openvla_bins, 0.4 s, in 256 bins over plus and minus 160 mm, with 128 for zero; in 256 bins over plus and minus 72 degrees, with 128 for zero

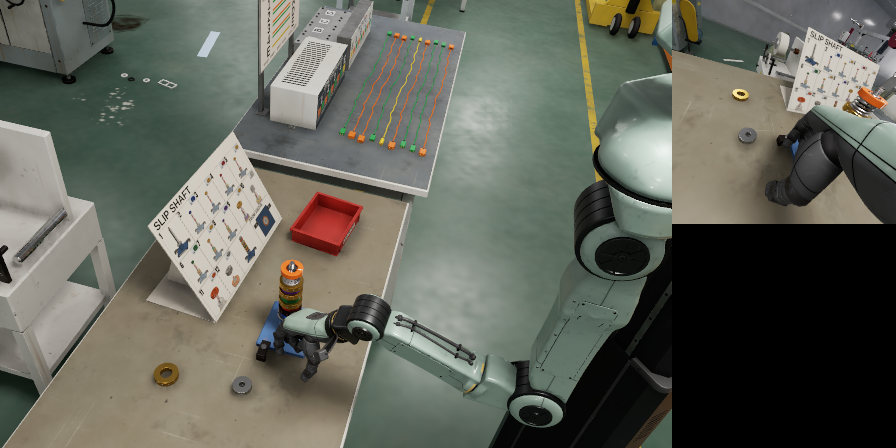R -93 296 1288, -24 80 55, -68 -54 49, 41, tips 19 15 148, 20 98 150, 8 53 88, -14 49 79. Base. Camera 1967, 8 -75 -66

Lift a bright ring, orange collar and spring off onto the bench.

180 84 133 117 125 142 92 128 128 128 128 128 128 128 128 129 128 128 128 128 128 128
